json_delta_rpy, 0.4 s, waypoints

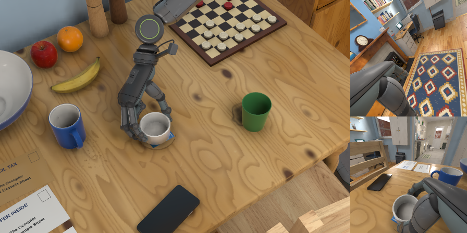R 481 -814 785, 34 44 -83, 80 -60 1, 68, tips 19 11 148, 29 96 149, 8 98 149, -12 51 67, -26 49 61. L 729 265 1028, 0 0 -100, -100 0 0, 114, tips 18 13 147, 25 -124 148, 5 -124 149, -15 -125 145, -33 -123 122. Camera 1193 -583 1816, -59 -14 -80, -20 98 -3

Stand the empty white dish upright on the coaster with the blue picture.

{"right": {"position": {"x": 0.0, "y": 0.0, "z": 8.0}, "rotation": {"roll": 0.0, "pitch": -0.1, "yaw": 0.0}, "grip": 0.63, "thumb": {"thumb_x": 0.3, "thumb_y": -1.8, "thumb_z": 0.0}, "index": {"index_x": 0.0, "index_y": 2.6, "index_z": 0.0}, "middle": {"middle_x": 0.3, "middle_y": 2.5, "middle_z": 0.0}, "ring": {"ring_x": -0.1, "ring_y": 0.3, "ring_z": -0.3}, "little": {"little_x": 0.8, "little_y": -0.8, "little_z": 0.5}}, "left": {"position": {"x": -0.1, "y": 0.9, "z": -0.2}, "rotation": {"roll": -0.1, "pitch": -0.1, "yaw": 0.0}}}
